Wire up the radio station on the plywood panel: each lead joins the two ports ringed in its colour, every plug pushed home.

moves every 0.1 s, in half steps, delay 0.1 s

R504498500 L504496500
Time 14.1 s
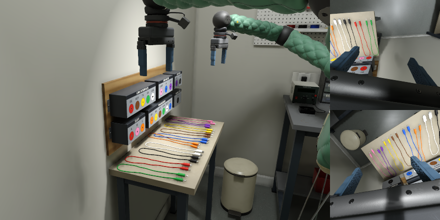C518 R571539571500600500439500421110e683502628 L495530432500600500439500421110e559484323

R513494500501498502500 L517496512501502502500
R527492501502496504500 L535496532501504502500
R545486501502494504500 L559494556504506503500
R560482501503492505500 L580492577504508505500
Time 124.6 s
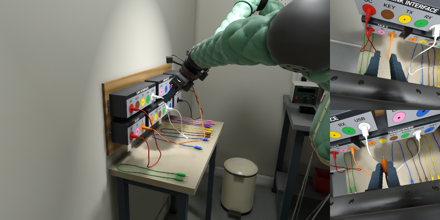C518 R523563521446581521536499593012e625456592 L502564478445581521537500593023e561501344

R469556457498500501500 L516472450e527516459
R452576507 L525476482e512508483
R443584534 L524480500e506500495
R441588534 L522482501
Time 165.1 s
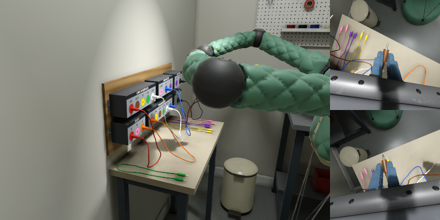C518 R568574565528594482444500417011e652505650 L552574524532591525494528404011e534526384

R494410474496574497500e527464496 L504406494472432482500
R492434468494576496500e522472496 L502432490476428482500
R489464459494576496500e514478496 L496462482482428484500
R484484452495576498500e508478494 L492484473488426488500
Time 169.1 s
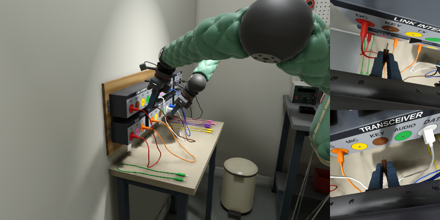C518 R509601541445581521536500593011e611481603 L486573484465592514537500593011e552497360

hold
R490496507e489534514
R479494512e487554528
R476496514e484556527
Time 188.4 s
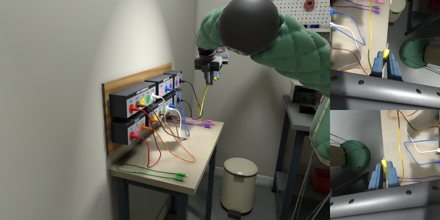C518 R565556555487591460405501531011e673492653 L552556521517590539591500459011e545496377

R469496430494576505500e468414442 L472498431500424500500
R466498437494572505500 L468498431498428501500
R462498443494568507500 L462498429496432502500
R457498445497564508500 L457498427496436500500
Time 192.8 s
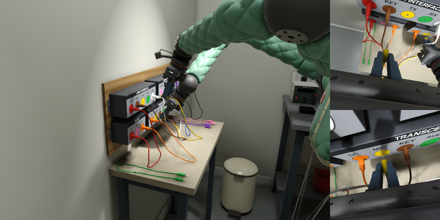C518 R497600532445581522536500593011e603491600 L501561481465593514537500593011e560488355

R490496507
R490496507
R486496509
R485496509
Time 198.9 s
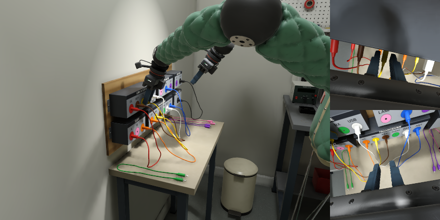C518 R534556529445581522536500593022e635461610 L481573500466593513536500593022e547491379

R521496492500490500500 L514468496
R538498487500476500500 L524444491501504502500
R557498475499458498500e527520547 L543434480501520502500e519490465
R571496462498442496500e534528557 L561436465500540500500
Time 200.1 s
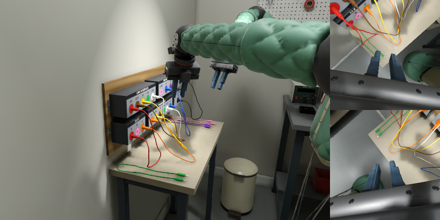C518 R555556499465588468432500573022e634476623 L513556465490593536597501526022e570508330

R495502414508424494500 L546500390497580499500
R489506415509424496500 L534504393497580499500e537548456
R485522416510424498500e393570427 L521518399497578499500e528538469
R482540420509426500506e396574421 L509534407497578499506e516532482
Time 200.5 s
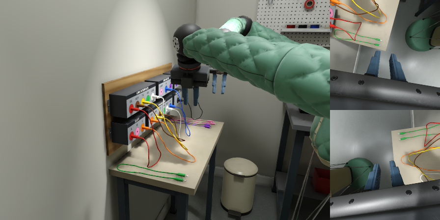C518 R553557478493592461402500519022e614490614 L523557439513593534592501462022e581522315

R480562425507426501500e399586417 L495552414497580499500e501526493
R477580431505428502516e406592414 L484566424496578500516e492520502
R475594437505430502500e414596410 L477578433494574505500e486514509
R476598445504434503511e428590412 L475584443493570512511
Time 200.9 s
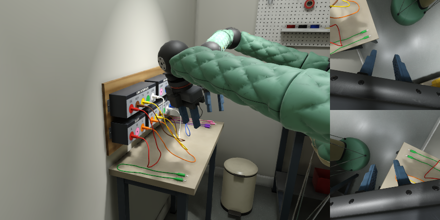C518 R548572461513594468406501465038e594506596 L521570421528594520557501417038e584529311

R478604453504436503500 L477588451492570517500
R479610459503438505509 L478592457494568520509
R481612469503440505500 L481596469497566521500
R482614480502440504500e463586431 L484596479498564519500e490514507
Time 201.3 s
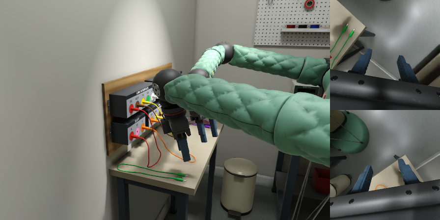C518 R542596451524595479433501426058e581524579 L516590410522598503508501400058e584533311

R474614497500440500500e471588438 L483596492500562513500e482506513
R463604511495448494500e479594450 L482588504501556506500
R441580525490468478500 L478568510498534496500
R423546534486490465503 L476542514497512493503
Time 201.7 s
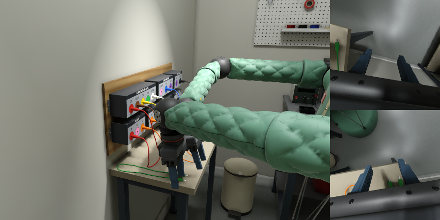C518 R535620451534593489468500405058e575542568 L511611409514599495465500406058e581535313

R428524534487500464500 L479522512498502490500
R449508524491500471500 L486508507498498490500
R475498512495500485500
hold
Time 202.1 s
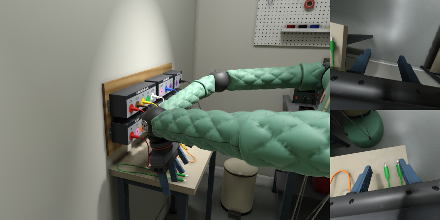C518 R521626456556581483470500405061e574558560 L507616411521597492464501407061e574533319

hold
hold
hold
L501498502
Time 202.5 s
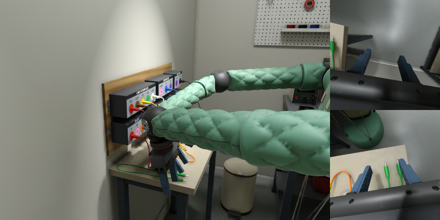C518 R521625457556581483470500405061e574559560 L507616411521597493464501407061e574533319

hold
hold
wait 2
R503496501500500500460
hold
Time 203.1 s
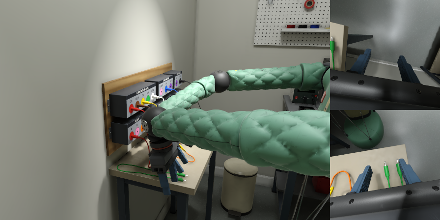C518 R521625457556581483470500405061e574558560 L507616411521597493464501407061e574533319

hold
hold
hold
hold
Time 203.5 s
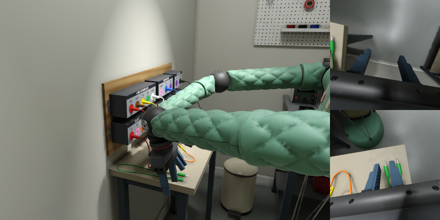C518 R520625456556581483470501405021e574558560 L507616411521597493464501407061e574533319

hold
R501508502
R501520502
R501526502
R500526504
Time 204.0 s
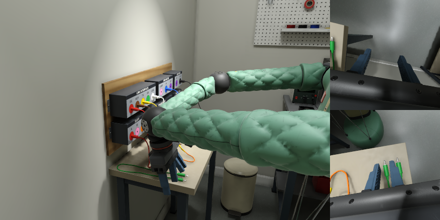C518 R520628457556581483470500405021e574560559 L507616411521597493464501407061e574533319

R496524506
R493520508
R494510507
hold
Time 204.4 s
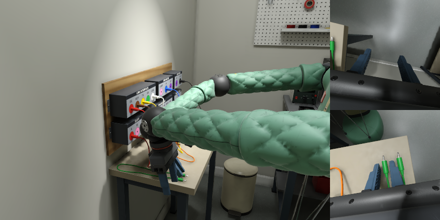C518 R519634458556581483470501405021e574563558 L507616411521597493464501407061e574533319

hold
R503496501500500500479
hold
hold
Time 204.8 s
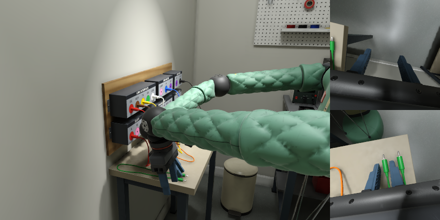C518 R518634458556581483470501405012e574563558 L507616411521597493464501407061e574533319

hold
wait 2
R504474505497502504500 L503508501498500496500
R508454512494504510500e505480529 L504522505497498495500
R516450539480506518500e516484581 L509526520497498493500
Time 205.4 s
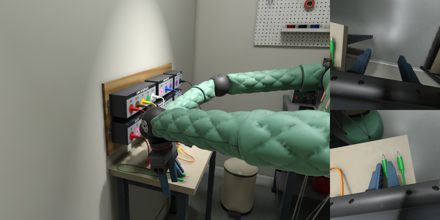C518 R519632458556581482469500405011e574563559 L507617411522597492464501407061e573533320

R526460561468506526500 L515522537496498491500
R531470576461508529500 L519516560496496491500
R530480574460506528500 L522514576496496491500e440490566
R525488559465506523500 L522512585497496493500e437488574
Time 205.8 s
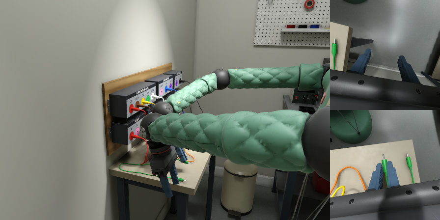C518 R523624469539584463467475409011e582561587 L509622418528595490466500406061e566534326

R519490540472506520500 L519510588497498495500e440492575
R512492521482506513500 L520508590499498494500e440500579
R504494509491504509500 L520504590499498494500e445498577
R503496501497502504500 L518500576e455498568
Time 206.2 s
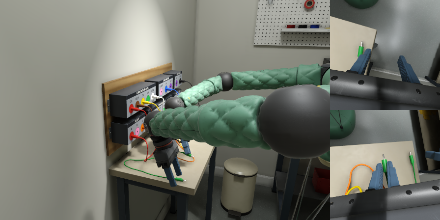C518 R527622479526579444469452418011e594568606 L513625437534593489468500405061e555531340

R504498500498502501500 L514498558
L507496530
L505496511500500500500
hold
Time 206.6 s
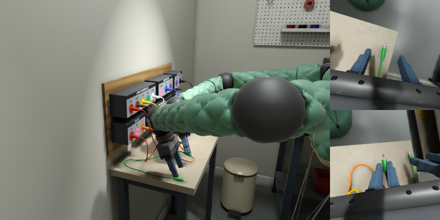C518 R527622479524578442468450419011e595569608 L515626450535593488469500405061e549530349

hold
hold
L502510499500500500460
L503522501
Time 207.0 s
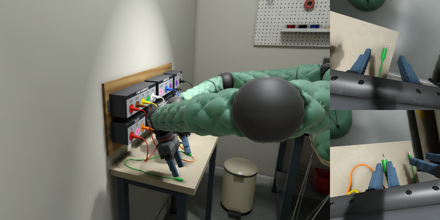C518 R527622479524578442468450419011e595568608 L515626450535593488469500405061e548530349

L503526501
L503524501
L504522500
L504520500
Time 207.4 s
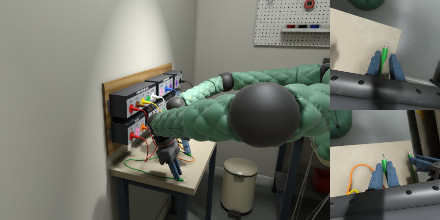C518 R527622479524578442468450419011e595569608 L515632450536593488469500405021e547533350

L504510500
hold
L503496501
L503496501500500500479
hold
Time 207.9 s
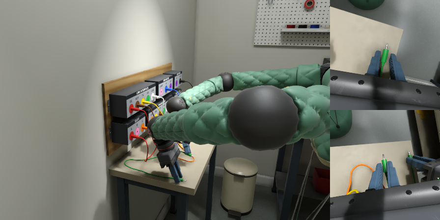C518 R527622479524578442469450419011e595568608 L516635450536593488469500405021e547534350

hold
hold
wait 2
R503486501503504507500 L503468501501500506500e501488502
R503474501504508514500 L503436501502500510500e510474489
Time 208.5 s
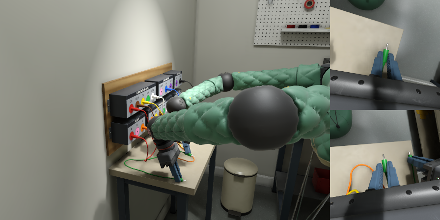C518 R527622479524578442468450419011e595569608 L516635450536593488469500405011e547535350

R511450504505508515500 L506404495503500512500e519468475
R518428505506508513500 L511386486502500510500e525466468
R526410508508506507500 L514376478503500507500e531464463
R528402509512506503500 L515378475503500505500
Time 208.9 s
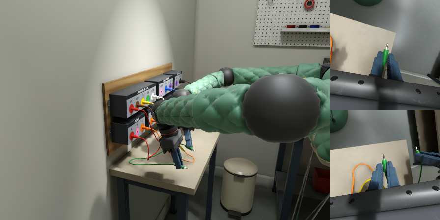C518 R528613479512582444469450419011e596559612 L516617448528595491469500405012e553527343

R529396511515508495500 L514380473502494504500
R530388512516512488500e497414493 L512378474500486500500e527472474
R525382510515526480500e497408488 L511376481499472498500e523468483
R517378508513542472500e499408485 L511372495498456496500e517470490
